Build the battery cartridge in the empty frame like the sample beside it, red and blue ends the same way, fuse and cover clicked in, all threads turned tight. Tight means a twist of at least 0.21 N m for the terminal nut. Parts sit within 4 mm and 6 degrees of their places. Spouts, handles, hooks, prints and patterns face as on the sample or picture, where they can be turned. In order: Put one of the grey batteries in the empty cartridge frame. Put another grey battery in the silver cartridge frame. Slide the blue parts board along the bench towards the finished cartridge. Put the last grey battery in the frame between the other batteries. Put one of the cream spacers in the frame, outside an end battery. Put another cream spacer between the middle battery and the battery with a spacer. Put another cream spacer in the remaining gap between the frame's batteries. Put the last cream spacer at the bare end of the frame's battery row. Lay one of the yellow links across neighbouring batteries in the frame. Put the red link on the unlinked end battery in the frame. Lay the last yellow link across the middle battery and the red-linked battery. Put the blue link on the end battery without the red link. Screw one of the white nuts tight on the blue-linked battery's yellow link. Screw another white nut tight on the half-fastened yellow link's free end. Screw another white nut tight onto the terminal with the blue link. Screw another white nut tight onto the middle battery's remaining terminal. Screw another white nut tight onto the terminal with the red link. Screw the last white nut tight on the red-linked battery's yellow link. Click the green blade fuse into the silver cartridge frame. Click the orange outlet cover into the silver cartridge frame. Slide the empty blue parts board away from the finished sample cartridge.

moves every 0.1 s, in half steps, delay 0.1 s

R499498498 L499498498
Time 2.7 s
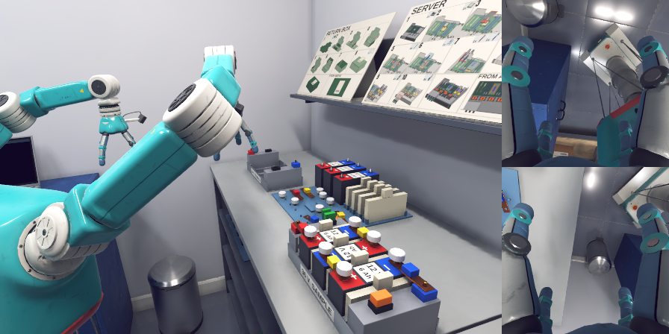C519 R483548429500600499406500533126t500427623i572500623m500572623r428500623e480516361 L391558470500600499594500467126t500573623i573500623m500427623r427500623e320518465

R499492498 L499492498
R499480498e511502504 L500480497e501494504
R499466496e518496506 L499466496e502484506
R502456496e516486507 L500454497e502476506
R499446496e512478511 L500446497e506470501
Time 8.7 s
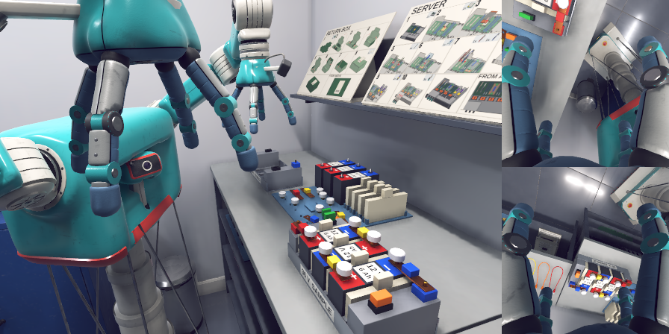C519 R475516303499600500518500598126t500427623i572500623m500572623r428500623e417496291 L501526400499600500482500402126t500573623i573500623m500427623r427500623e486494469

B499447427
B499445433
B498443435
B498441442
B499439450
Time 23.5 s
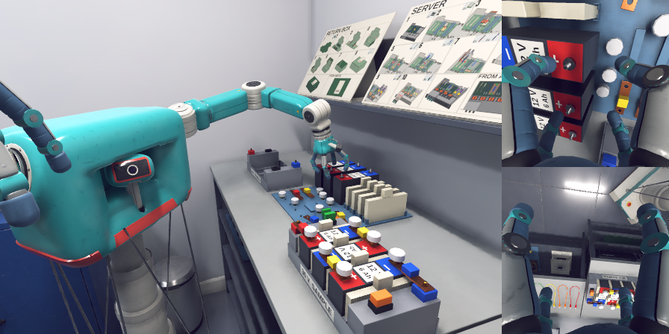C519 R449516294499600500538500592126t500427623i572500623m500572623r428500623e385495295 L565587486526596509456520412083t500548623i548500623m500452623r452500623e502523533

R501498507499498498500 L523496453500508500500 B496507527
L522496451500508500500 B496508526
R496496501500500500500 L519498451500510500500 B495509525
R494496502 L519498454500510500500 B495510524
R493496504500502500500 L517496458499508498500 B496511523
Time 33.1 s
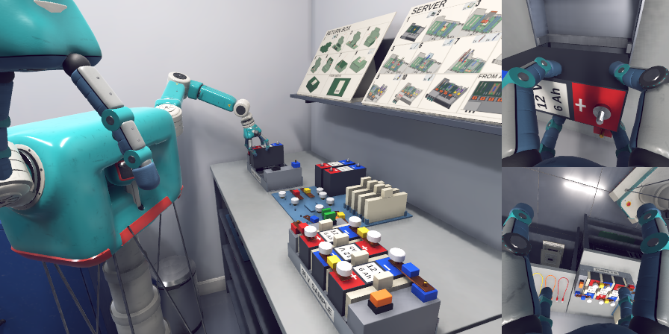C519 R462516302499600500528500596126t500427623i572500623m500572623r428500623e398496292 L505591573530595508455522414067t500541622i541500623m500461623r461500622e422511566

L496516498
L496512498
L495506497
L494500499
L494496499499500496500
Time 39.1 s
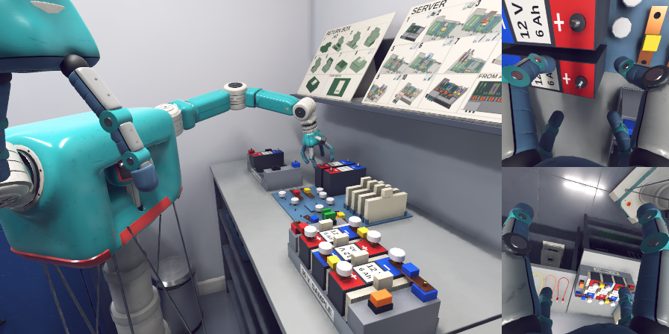C519 R461516301499600500528500596126t500427623i572500623m500572623r428500623e398496292 L562589516527596508453521414082t500548623i548500623m500452623r452500623e484523544

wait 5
L497496500
hold
L498496501
hold
L498496501
hold
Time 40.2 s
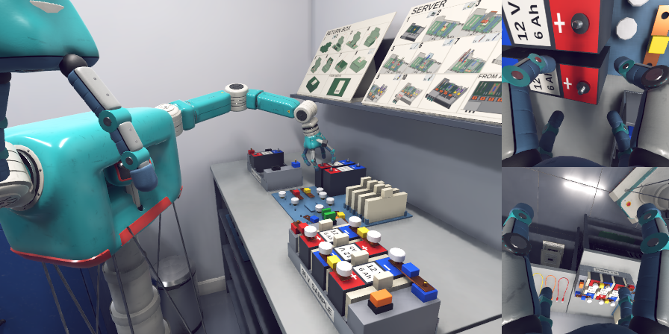C519 R461516301499600500528500596126t500427623i572500623m500572623r428500623e398496292 L563590516528596508453521414082t500548623i548500623m500452623r452500623e485525543

L501502502
L507508502
L511512504498500501500
L514514504
L514514504498500501500
L512514506
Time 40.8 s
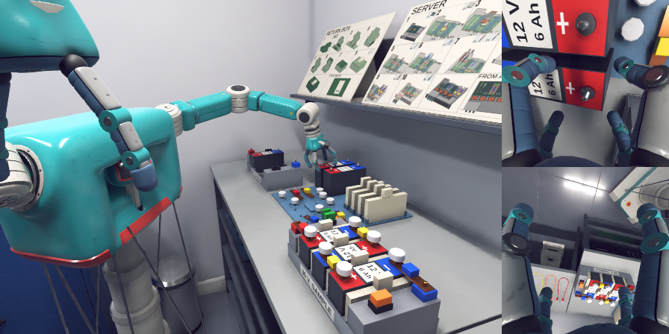C519 R461516301499600500528500596126t500427623i572500623m500572623r428500623e398496292 L565593517527596507453520414082t500548623i548500623m500452623r452500623e487527542

L512512508
L509510508
L505508509
L502506509
Li499500501
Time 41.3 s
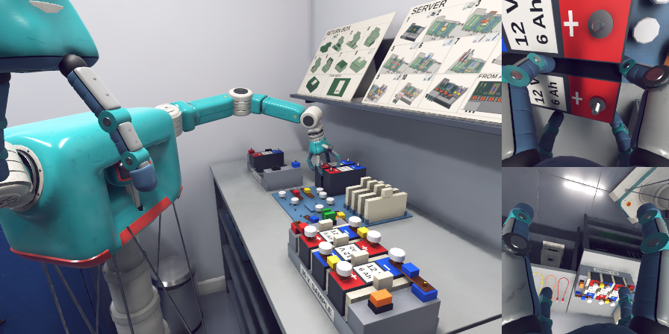C519 R461516301499600500528500596126t500427623i572500623m500572623r428500623e398496292 L569597518527596507453519414083t500549623i549500623m500452623r452500623e489529540

L499500506i498500501
Li497500501
hold
Lt500499499i496500500
L499502506
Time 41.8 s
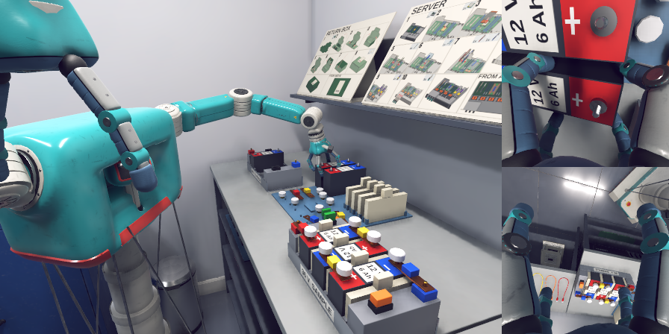C519 R461516301499600500528500596126t500427623i572500623m500572623r428500623e398496292 L569597518527596507453519414083t500549623i550500623m500452623r452500623e489530540

L502504506i496500500
Lt500499500i496500500
L499500506i495500500
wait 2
Li499500500m500505500r505500500
Li499500500
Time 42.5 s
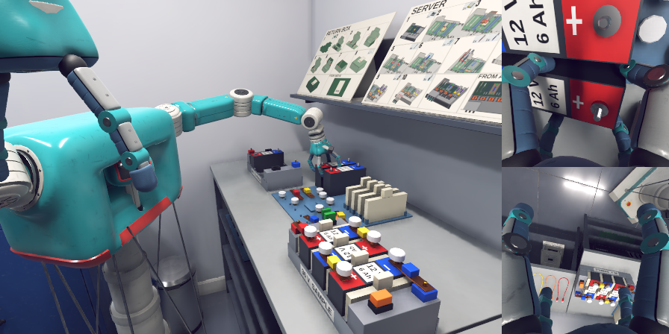C519 R461516301499600500528500596126t500427623i572500623m500572623r428500623e398496292 L569598519527596507452519414082t500548623i549500623m500452623r452500623e489530540

Li501500500m500505500
Lm500505500r505500500
Lm500505500r505500500
Lm500505500r505500500
Lm500505500r505500500
Lm500505500r501500500
Li499500500m500505500
Lm500505500
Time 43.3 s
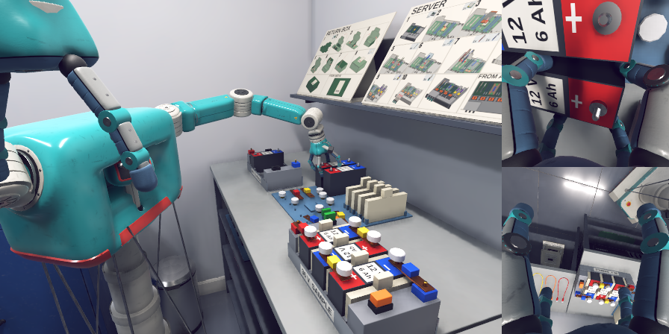C519 R461516301499600500528500596126t500427623i572500623m500572623r428500623e398496292 L569598519527596507453519414071t500548623i552500623m500464623r460500623e489530540

Lt500491500i488500500m500511498r512500498
Lt500473495i461500492m500533486r536500486
Lt500458485i442500475m500548467r551500468
Lt500455480i439500467m500551460r553500461
Li440500468r552500462
Lm500550461
L497492500
L496484501
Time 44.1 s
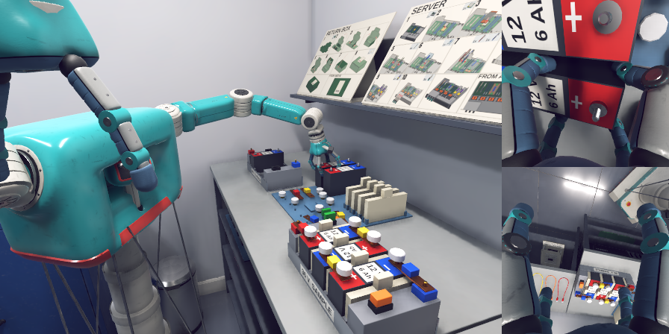C519 R461516301499600500528500596126t500427623i572500623m500572623r428500623e398496292 L569598519527596507453519414064t500544623i548500623m500467622r464500623e489530540

L494470499
L492454499
L489446496
L492444496
L493456495
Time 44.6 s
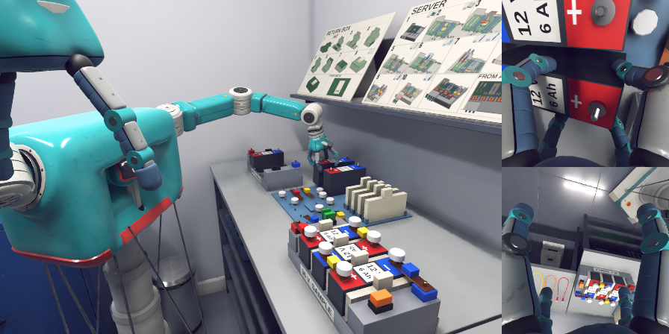C519 R462516302498600500528500596126t500427623i572500623m500572623r428500623e398496292 L568593519525597507452518414064t500544622i548500623m500467623r464500623e488528541

L494460499
hold
hold
L495484497
L489484496502498493500
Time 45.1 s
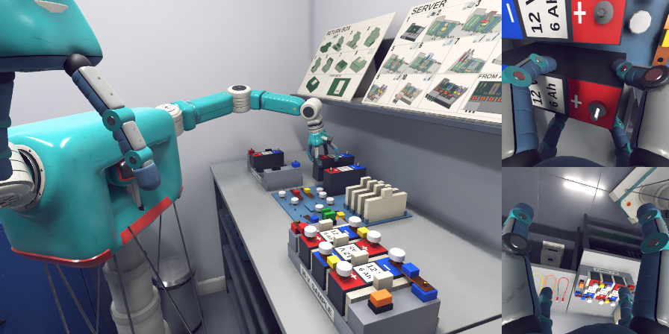C519 R462516302499600500528500596126t500427623i572500623m500572623r428500623e398496292 L567589519524597507452518414064t500544622i548500623m500466623r464500623e487526541

L479480494502498490500
L461474490503496487500
L443468487503494485500e462474536
L426460483503494485500e452466539
L417446480e448464537
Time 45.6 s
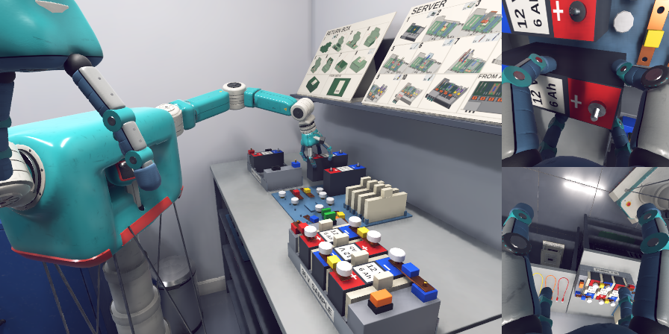C519 R462516302498600500528500596126t500427623i572500623m500572623r428500623e398496292 L559587517529595510457522413064t500544622i547500623m500466623r464500623e482523546

L413436475501500492500e448468535
L413428475e450472530
L413428475e449470526
L410430481501500494500
L408436495
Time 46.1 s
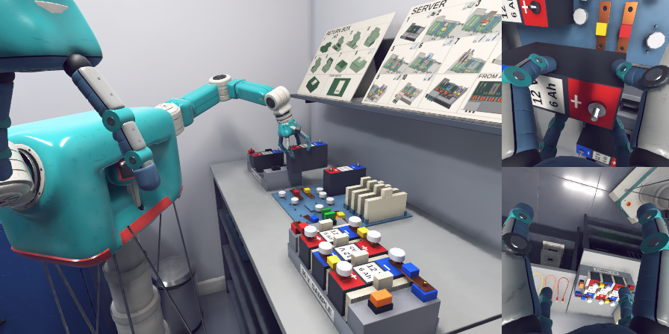C519 R462516302498600500528500596126t500427623i572500623m500572623r428500623e398495292 L537574512531595510458523412064t500544622i547500623m500466623r464500622e469515555

L409446515
L419458543
L437472572
L455480591
L464486599
